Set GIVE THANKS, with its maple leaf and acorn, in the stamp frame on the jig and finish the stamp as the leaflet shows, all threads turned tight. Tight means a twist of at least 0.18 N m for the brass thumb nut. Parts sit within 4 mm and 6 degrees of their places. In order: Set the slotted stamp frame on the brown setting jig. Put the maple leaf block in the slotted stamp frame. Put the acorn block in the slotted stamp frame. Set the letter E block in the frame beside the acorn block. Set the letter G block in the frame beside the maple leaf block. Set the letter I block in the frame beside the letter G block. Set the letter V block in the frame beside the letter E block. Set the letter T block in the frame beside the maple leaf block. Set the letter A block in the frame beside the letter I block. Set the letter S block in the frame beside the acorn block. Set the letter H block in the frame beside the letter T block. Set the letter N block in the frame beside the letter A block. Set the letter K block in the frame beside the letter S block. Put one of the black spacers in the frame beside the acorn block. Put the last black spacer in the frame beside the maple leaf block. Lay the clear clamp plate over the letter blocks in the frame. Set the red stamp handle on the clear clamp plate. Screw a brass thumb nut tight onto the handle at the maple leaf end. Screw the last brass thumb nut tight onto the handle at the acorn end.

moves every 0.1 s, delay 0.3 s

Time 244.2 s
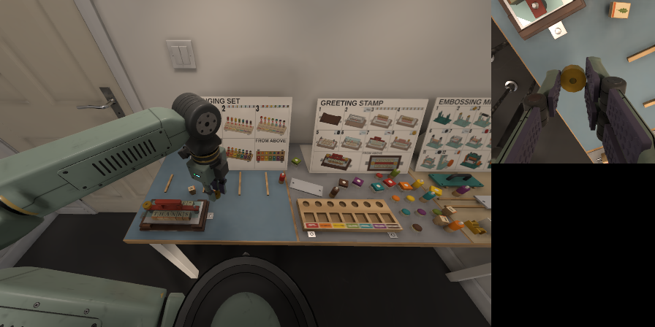C546 R476603318501600501537499593023e416548252 E500546

R479508498500468500500e499505485
R487514499500481500500
R493521500
R497520499
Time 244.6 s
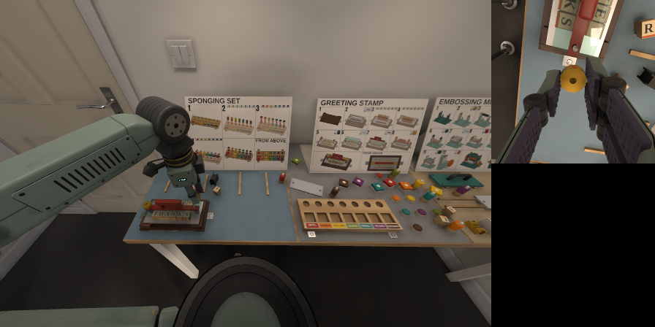C546 R462604317500600501472499596023e416549239 E500546

R499510500
hold
hold
R500500500
